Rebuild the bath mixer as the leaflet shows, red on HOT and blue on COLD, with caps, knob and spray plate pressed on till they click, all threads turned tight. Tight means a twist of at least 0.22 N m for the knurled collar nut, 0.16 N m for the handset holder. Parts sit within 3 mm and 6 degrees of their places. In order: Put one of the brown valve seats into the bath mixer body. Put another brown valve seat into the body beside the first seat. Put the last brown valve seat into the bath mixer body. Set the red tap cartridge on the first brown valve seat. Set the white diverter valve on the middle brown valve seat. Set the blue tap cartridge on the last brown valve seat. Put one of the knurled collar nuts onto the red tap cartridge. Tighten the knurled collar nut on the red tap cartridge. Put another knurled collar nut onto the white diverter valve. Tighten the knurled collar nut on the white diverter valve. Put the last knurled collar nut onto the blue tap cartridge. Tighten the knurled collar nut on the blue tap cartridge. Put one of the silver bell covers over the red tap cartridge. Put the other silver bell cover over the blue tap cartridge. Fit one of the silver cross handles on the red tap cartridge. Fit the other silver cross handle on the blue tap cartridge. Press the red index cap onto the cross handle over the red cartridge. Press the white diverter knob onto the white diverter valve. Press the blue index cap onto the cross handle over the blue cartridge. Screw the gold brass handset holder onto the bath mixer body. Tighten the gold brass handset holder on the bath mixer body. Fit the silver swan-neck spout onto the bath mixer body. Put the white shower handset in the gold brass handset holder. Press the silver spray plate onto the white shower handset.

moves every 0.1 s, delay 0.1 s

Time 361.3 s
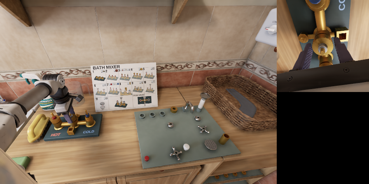C537 R410626359500600500540500408049e424556270 E528537

R500500500501442500500
R500500500500446500460
R500500500500465500460
R500500500500489500460
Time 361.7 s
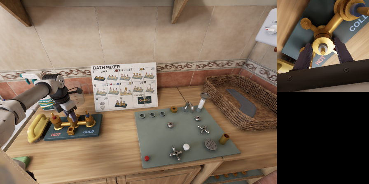C537 R410626359500600500590500456042e426552271 E528537

R500500500500519500500
R500500500500542500490
R500500500500555500490
R500500500500557500490
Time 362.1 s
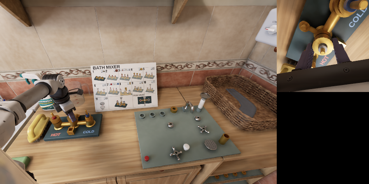C537 R410626359500600500560500420042e425554270 E528537

R500500500500557500500
R500500500500557500500
R500500500500556500500
R500500500500556500500e497511499
